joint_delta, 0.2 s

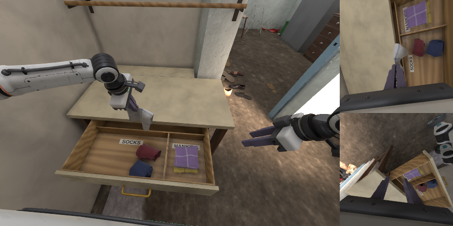R joints 15 65 -16 122 73 -77 -9, 431 -279 913, 31 30 -90, -71 70 -1, 50. L joints 88 48 -95 105 72 -73 -30, 534 208 927, 32 -3 -95, -95 -1 -32, 3. Torso joints 388. Base. Head 6 49. Camera 148 8 1354, 66 7 -75, 10 -100 0

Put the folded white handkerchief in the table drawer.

R499500500500500500500500 L491435505497484481561497
